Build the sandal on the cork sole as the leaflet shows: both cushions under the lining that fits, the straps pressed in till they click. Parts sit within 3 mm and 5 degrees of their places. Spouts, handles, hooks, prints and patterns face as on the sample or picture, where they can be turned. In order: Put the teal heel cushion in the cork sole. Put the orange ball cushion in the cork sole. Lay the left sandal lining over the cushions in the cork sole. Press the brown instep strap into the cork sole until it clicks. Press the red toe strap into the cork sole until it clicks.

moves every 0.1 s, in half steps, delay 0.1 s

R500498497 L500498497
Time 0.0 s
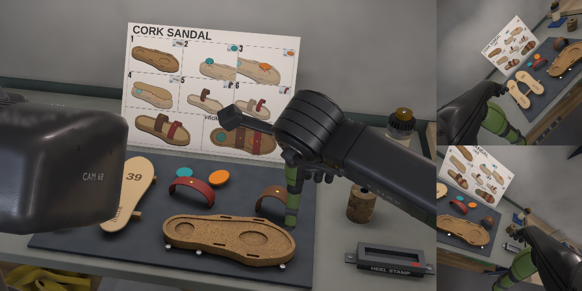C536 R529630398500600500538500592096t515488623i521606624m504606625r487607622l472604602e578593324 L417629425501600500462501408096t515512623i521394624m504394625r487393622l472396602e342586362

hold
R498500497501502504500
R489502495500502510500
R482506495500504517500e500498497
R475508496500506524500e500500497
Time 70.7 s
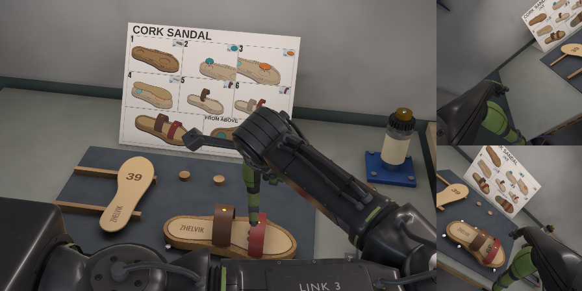C536 R516650421504600500517500599096t515488623i523605624m507607625r490540566l479539559e556608335 L354629448501600501484501401096t515512623i521394624m504394625r487393622l472396602e295585370

hold
hold
R500498497
hold
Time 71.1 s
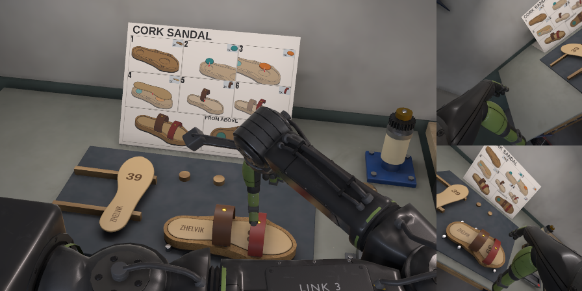C536 R516650421503600500517500599096t515488623i523605624m507607625r490540566l479539559e556608335 L354629448501600501484501401096t515512623i521394624m504394625r487393622l472396602e295585370

hold
hold
hold
hold
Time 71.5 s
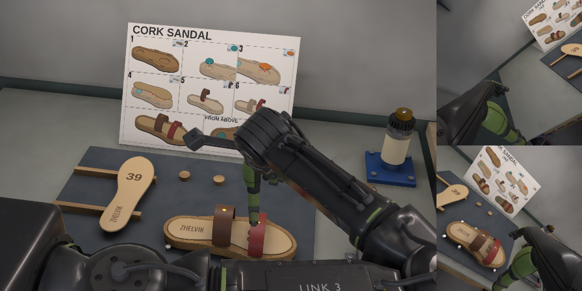C536 R516650421503600500517499599096t515488623i523605624m507607625r490540566l479539559e556608334 L354629448501600501484501401096t515512623i521394624m504394625r487393622l472396602e295585370

done
